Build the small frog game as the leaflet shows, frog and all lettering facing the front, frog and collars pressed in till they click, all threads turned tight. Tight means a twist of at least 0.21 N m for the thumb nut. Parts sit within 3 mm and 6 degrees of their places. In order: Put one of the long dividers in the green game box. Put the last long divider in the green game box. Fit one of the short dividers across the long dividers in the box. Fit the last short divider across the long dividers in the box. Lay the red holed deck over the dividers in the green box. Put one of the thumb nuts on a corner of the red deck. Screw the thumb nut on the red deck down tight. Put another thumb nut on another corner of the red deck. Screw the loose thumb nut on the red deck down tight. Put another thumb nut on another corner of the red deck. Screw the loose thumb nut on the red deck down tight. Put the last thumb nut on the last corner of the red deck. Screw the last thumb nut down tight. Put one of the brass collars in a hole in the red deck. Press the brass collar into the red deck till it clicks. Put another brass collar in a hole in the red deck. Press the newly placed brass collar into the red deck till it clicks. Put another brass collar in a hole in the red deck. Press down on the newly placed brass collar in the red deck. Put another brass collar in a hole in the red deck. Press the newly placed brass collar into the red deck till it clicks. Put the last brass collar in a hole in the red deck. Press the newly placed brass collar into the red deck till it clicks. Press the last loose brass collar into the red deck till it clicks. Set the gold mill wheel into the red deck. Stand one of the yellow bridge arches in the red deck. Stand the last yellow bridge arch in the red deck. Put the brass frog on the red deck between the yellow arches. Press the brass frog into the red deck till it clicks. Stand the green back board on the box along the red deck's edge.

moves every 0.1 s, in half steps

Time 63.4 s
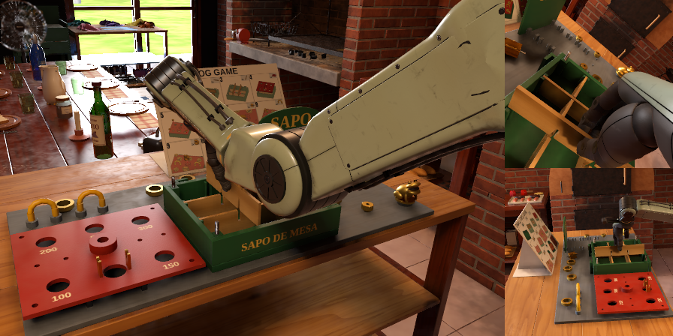C524 R491602462503600501585497553000t519547648i530567650m508567650r487552568e516556372

R498500500
R506500503
R502500500
R496500498
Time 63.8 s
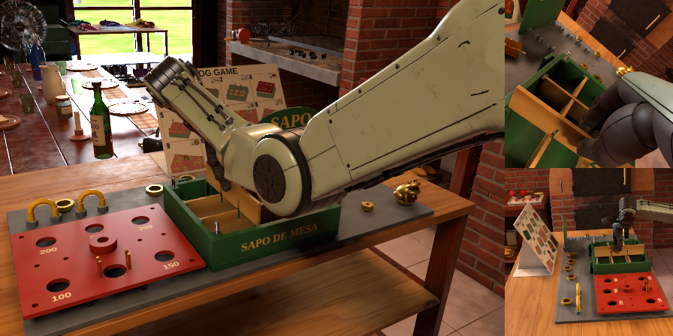C524 R491602462503600501585497553000t519547648i530567650m508566650r487552568e516556372

R500502500
R506502503
R500500500
R494500497
